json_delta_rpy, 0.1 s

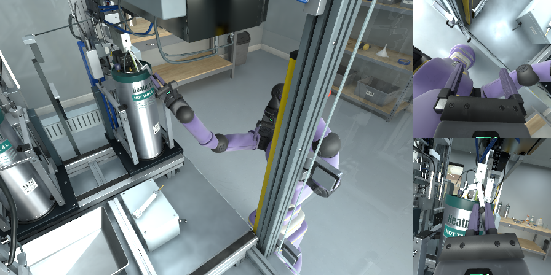R 452 -392 1371, 19 -82 54, -95 -1 32, 9. L 214 -30 1200, 37 14 -92, 56 -82 10, 68. Camera 784 412 1798, -44 -63 -65, -82 58 -1

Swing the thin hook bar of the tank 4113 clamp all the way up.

{"right": {"position": {"x": -17.6, "y": 0.3, "z": 1.7}, "rotation": {"roll": -0.1, "pitch": -4.0, "yaw": -0.2}, "grip": 0.00}}
